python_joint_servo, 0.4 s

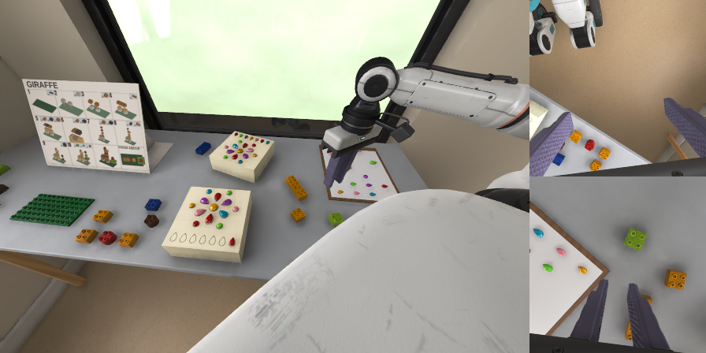R joints 80 99 -72 130 97 -95 41, 287 -409 101, 0 1 -100, 16 99 1, 28. L joints 132 61 -94 110 -58 113 -125, 344 289 299, 0 0 -100, 0 100 0, 128. Torso joints 235. Base. Head -37 46. Camera 134 -49 465, 55 -42 -72, -61 -80 0
right.servo_j([1.389, 1.726, -1.252, 2.267, 1.691, -1.656, 0.712])
right.gripper.move(0.028)
left.servo_j([2.306, 1.069, -1.640, 1.925, -1.010, 1.970, -2.181])
left.gripper.move(0.128)
torso.move(0.235)
base.move(0.000, 0.000, 0.000)
head.move(-0.650, 0.801)

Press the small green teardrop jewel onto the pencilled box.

right.servo_j([1.321, 1.887, -1.358, 2.039, 1.631, -1.508, 0.755])
left.servo_j([2.304, 1.070, -1.641, 1.929, -1.012, 1.967, -2.180])
torso.move(0.237)
head.move(-0.649, 0.801)
